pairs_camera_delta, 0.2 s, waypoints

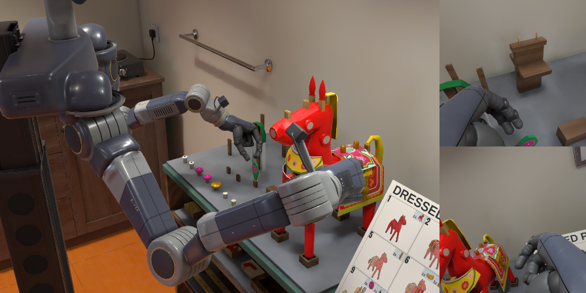R 203 53 1003, -14 9 99, 95 -26 15, 20, tips 17 23 106, 17 72 107, 6 44 74, -10 40 66, -21 39 60. L 96 26 1583, 28 96 -2, -87 25 -43, 18, tips 15 -31 124, 24 -63 126, 7 -63 125, -10 -40 66, -22 -39 60. Base. Camera 832, -4 -90 -44

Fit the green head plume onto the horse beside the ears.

R: position x=+0 y=+0 z=+0 grip=+1 thumb thumb_x=+0 thumb_y=+0 thumb_z=+0 index index_x=+0 index_y=+1 index_z=+0 middle middle_x=+0 middle_y=+0 middle_z=+0 ring ring_x=+0 ring_y=+0 ring_z=+0 little little_x=+0 little_y=+0 little_z=+0 | L: position x=+6 y=+15 z=-1 rotation rx=-0.2 ry=-0.1 rz=-0.1 grip=-5 thumb thumb_x=+0 thumb_y=-1 thumb_z=+0 index index_x=+0 index_y=+2 index_z=+0 middle middle_x=+0 middle_y=+1 middle_z=+0 ring ring_x=+0 ring_y=+0 ring_z=+1 little little_x=+1 little_y=+0 little_z=+0 | base forward=+0 left=+0 turn_left=+0.0
